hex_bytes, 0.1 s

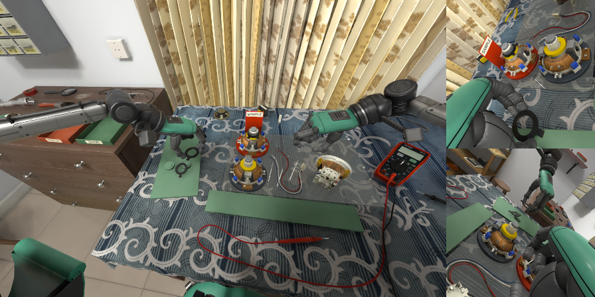R 210 367 323, -34 94 1, -94 -34 3, 22, tips 17 21 106, 17 73 108, 6 44 74, -10 40 66, -22 39 59. L -121 373 340, 1 100 0, -86 1 -52, 39, tips 15 -20 124, 24 -74 125, 6 -74 125, -10 -42 58, -22 -42 52. Base. Head 18 36. Camera 474, -5 73 68, 100 6 0

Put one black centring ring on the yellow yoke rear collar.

800800800800800800C518008008008008008008008008008008008008008008008AB7127B98037F38A9BFB800800800800800800800800800800800800800800800800800800800800
